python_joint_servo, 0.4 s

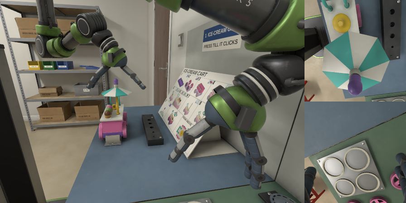R joints 15 47 18 3 -115 5, 552 -342 119, -17 5 -98, 93 -33 -17, 126, tips 0 -75 146, 12 74 147, -12 74 147. L joints -44 -14 120 -19 -71 -151, 356 4 199, 0 0 -100, 96 -26 0, 126, tips 0 103 127, 12 -102 129, -12 -102 129. Torso joints 794. Base. Camera 399 -541 313, 17 94 -29, 99 -17 1
right.servo_j([0.264, 0.818, 0.315, 0.059, -2.002, 0.083])
right.gripper.move(0.126)
right.move_thumb(0.000, -0.075, 0.146)
right.move_index(0.012, 0.074, 0.147)
right.move_middle(-0.012, 0.074, 0.147)
left.servo_j([-0.766, -0.247, 2.102, -0.331, -1.234, -2.630])
left.gripper.move(0.126)
left.move_thumb(0.000, 0.103, 0.127)
left.move_index(0.012, -0.102, 0.129)
left.move_middle(-0.012, -0.102, 0.129)
torso.move(0.794)
base.move(0.000, 0.000, 0.000)

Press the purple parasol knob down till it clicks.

left.servo_j([-0.767, -0.264, 1.983, -0.351, -1.104, -2.580])
left.move_middle(-0.012, -0.103, 0.129)
